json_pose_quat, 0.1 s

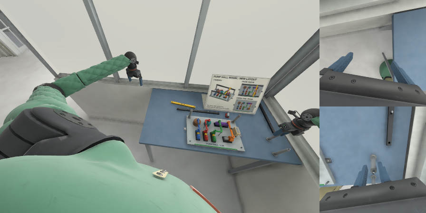R 774 -489 91, 0 1 -100, 50 -87 0, 30. L 658 589 171, 0 0 -100, 0 -100 0, 110. Base. Camera 127 39 755, 54 32 -78, 50 -86 0
{"right": {"position": [0.774, -0.489, 0.091], "rotation": [0.003, -0.967, -0.256, -0.001], "gripper": 0.030}, "left": {"position": [0.658, 0.589, 0.171], "rotation": [0.000, 1.000, -0.001, -0.001], "gripper": 0.110}, "base": [0.000, 0.000, 0.000]}

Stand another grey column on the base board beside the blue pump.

{"right": {"position": [0.774, -0.489, 0.074], "rotation": [0.002, -0.967, -0.256, -0.002]}, "left": {"position": [0.658, 0.589, 0.170]}}
